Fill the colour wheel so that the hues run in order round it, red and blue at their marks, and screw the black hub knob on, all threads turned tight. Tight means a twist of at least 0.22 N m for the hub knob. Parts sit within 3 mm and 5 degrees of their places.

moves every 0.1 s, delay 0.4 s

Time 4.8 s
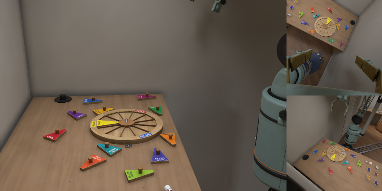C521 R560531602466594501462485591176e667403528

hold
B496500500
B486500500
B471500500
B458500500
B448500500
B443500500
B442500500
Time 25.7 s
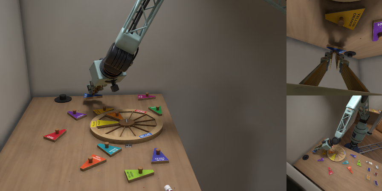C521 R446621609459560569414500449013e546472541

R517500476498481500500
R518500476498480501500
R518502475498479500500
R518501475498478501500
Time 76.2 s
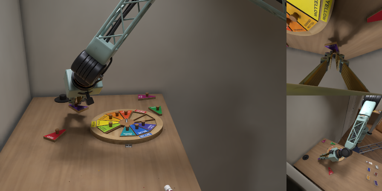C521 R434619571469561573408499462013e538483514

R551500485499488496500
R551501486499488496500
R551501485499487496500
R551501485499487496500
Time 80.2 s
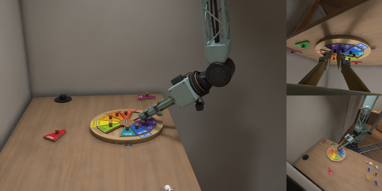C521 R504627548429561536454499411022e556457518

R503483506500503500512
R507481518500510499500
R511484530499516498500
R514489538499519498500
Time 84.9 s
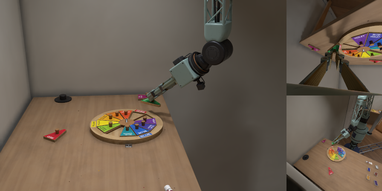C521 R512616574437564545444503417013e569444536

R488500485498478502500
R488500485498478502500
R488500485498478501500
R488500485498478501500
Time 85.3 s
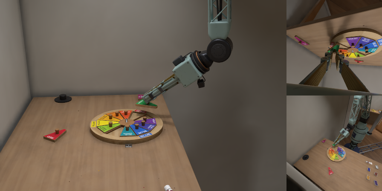C521 R507616567426563523473503404013e571444546

R488500485498478501500
R488501485498478501500
R489500485498478501500
R488500485498478501500
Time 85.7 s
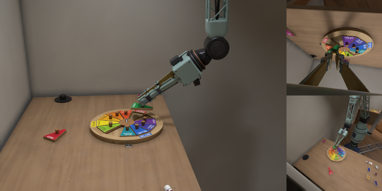C521 R502616561422562504498503400013e573445557

R488501486498479501500
R488501486499479501500
R488500486499479501500
R488500485499479501500
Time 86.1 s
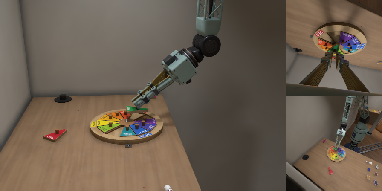C521 R496616554424561477531503405013e575446566

R487501485498479501500
R487501485498479501500
R487501485498480501500
R487501485499480501500
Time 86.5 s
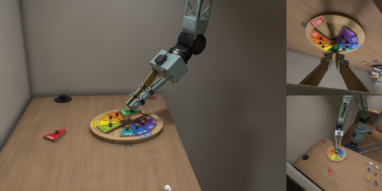C521 R492616549432561459554503416013e574450572

R486501485499480501500
R487502485499480501500
R487503484498481501500
R487505484498481501500
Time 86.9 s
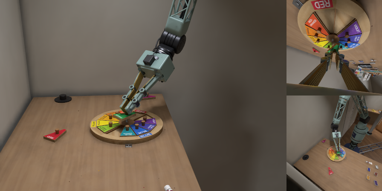C521 R487616542447560440576502435013e570455575

R488507486498482502500
R493512492499489501500
R497514497499496501500
R500509500
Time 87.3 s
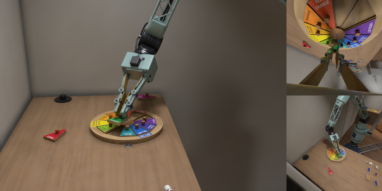C521 R480617535470559425593502464013e562464575

hold
hold
hold
R500503499
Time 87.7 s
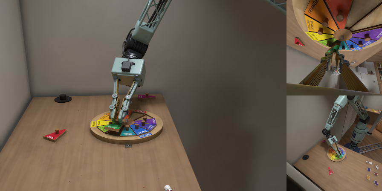C521 R478622532481558421598502478013e554474574

R500506499
R500508499
R500507500
R501504502501500500500
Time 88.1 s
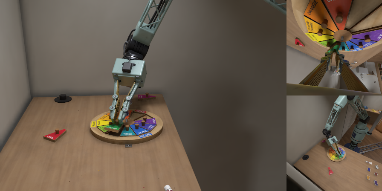C521 R478622533480558421597503477013e554474575

R502502504
R501501503502500499500
R500501501504500498500
R499502499506500497500
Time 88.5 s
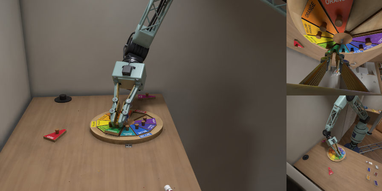C521 R478625532480558421597503478013e553476575

R499502498507500498500
R499503498505500498500
R500502498503500499500
hold
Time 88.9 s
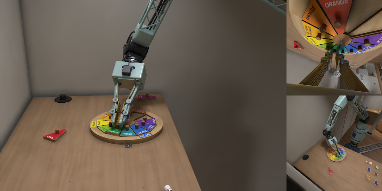C521 R478625533481561423597502478013e553475575

R500500499501500500500
hold
hold
R500500500500500500510
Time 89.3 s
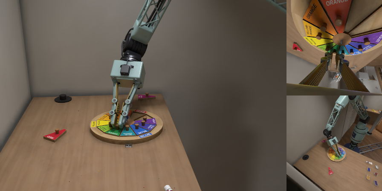C521 R478626533483566427597501478013e553473571

hold
hold
hold
R499496500
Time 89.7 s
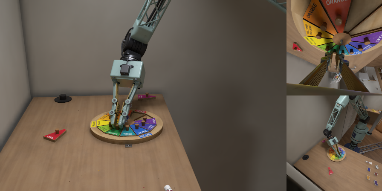C521 R478626532483566427597501478013e554472570

R500489500
R492483500500500500511
R478481499499499500500
R463486498
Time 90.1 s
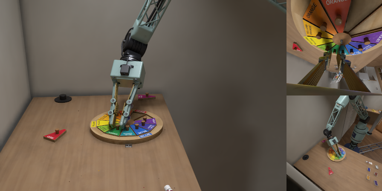C521 R478626532483566427597501478023e554472570

R452492498498499500500
R445496498497499501500
R442500498497499501500
R442501498497500502500
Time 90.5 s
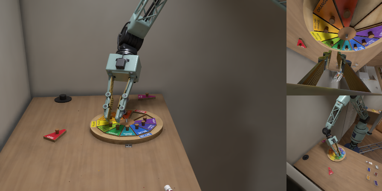C521 R472619532483566427598501478032e555470569

R443501498497501502500
R446503498497501502500
R450506497497501503500
R461509497497502503500
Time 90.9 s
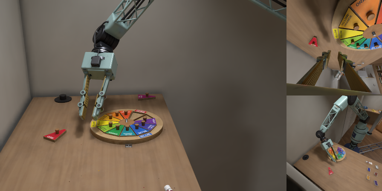C521 R449618532487565425598498482034e546483567

R475511498497502503500
R487509500
R495505500
hold
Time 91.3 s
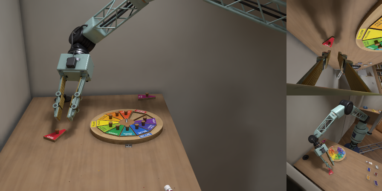C521 R428619531489563423599498484034e535503567

R499500500
hold
hold
hold
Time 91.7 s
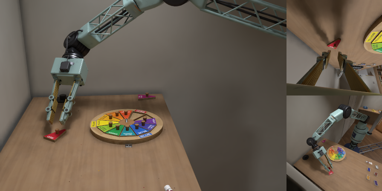C521 R423622531487561422599499483034e532512567

R500507500
R500514500500501500500
R499518500
R500515500
R500510500
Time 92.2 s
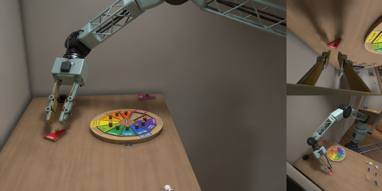C521 R423622531486561422598500482034e532511567

R500506500
R500502500
R500501500
R500500500500500501466
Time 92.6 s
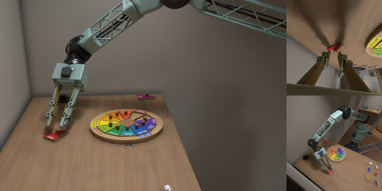C521 R423628531486561422598500482034e531515568

hold
hold
hold
hold
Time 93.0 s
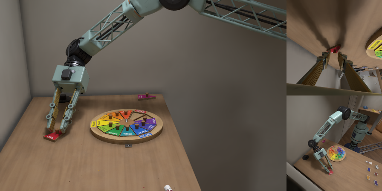C521 R423630531486561422598500482034e531516568

hold
hold
hold
R500494500
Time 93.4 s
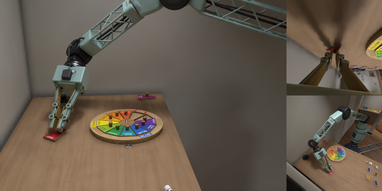C521 R423629531485561422598501482013e531516568

R500487500500501500500
R501480500500504500500
R503479501500508500500
R507481503500513500500
R511484505500517500500
